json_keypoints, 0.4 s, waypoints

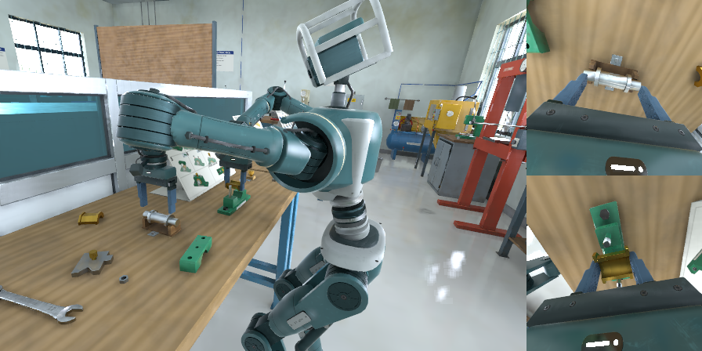R 357 11 82, 1 0 -100, 99 11 1, 51. L 449 285 82, -1 1 -100, 99 11 -1, 91. Base. Camera -109 756 412, 41 -86 -31, -89 -44 6
{"right": {"points": [355.7, 10.2, 201.6, 321.5, 6.7, 81.2, 392.2, 14.4, 81.9]}, "left": {"points": [450.1, 283.6, 202.3, 504.2, 291.3, 81.9, 393.6, 278.7, 82.8]}, "base": [0.0, 0.0, 0.000]}

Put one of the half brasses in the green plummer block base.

{"right": {"points": [355.0, 4.5, 172.7, 325.7, 1.6, 52.5, 386.4, 8.2, 53.0]}, "left": {"points": [450.2, 283.5, 202.3, 504.3, 291.1, 81.8, 393.6, 278.5, 82.8]}}
